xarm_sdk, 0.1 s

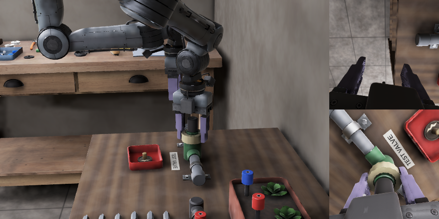R 433 31 76, 0 0 -100, -89 45 0, 57. L 403 281 118, 0 0 -100, -20 -98 0, 70. Base. Camera 323 -1072 555, 3 94 -34, 100 -4 -2
right.set_servo_cartesian([433.4, 31.1, 75.9, 179.9, -0.2, -116.8])
right.set_gripper_position(516)
left.set_servo_cartesian([402.8, 281.4, 118.5, 179.9, 0.0, -11.6])
left.set_gripper_position(633)
base.move(0.0, 0.0, 0.0)

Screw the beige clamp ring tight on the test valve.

right.set_servo_cartesian([433.4, 31.1, 76.0, 179.9, -0.2, -144.0])
right.set_gripper_position(429)
left.set_servo_cartesian([402.9, 281.5, 118.5, 179.9, 0.0, -11.6])
base.move(0.0, -0.1, 0.0)
